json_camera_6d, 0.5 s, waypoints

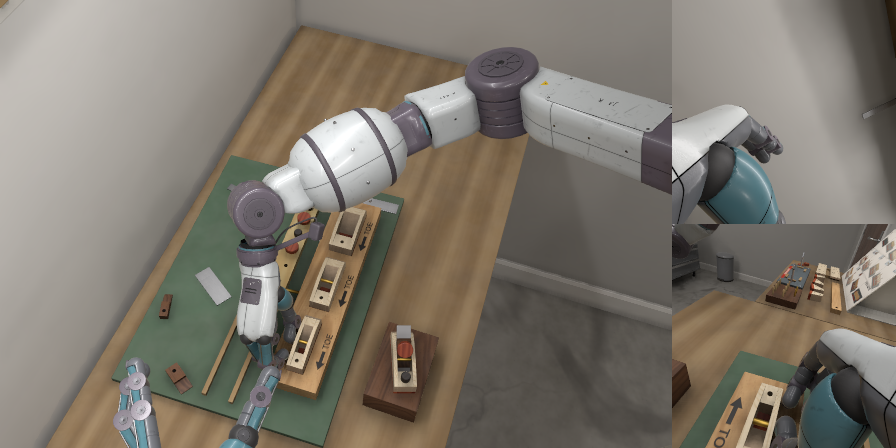R -83 209 1173, 30 65 70, -37 75 -54, 2, tips 24 42 134, 27 75 136, 9 54 93. L -143 166 744, 5 -90 43, 100 4 -3, 119, tips 22 14 152, 30 -130 154, 6 -130 154. Base. Camera 1130, 1 -58 -81
{"right": {"position": [-0.083, 0.209, 1.173], "rotation": [0.878, 0.093, -0.470, -0.370, 0.754, -0.543], "gripper": 0.002, "thumb": [0.024, 0.042, 0.134], "index": [0.027, 0.075, 0.136], "middle": [0.009, 0.054, 0.093]}, "left": {"position": [-0.143, 0.166, 0.744], "rotation": [-0.006, -0.435, -0.900, 0.999, 0.041, -0.027], "gripper": 0.119, "thumb": [0.022, 0.014, 0.152], "index": [0.030, -0.130, 0.154], "middle": [0.006, -0.130, 0.154]}, "base": [0.000, 0.000, 0.000]}

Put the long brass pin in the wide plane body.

{"right": {"position": [-0.089, 0.206, 1.171], "rotation": [0.878, 0.092, -0.470, -0.370, 0.754, -0.543], "gripper": 0.002, "thumb": [0.024, 0.042, 0.134], "index": [0.027, 0.075, 0.136], "middle": [0.009, 0.054, 0.093]}, "left": {"position": [-0.143, 0.166, 0.744], "rotation": [-0.007, -0.435, -0.900, 0.999, 0.041, -0.027], "gripper": 0.119, "thumb": [0.022, 0.014, 0.152], "index": [0.030, -0.130, 0.154], "middle": [0.006, -0.130, 0.154]}, "base": [0.000, 0.000, 0.000]}
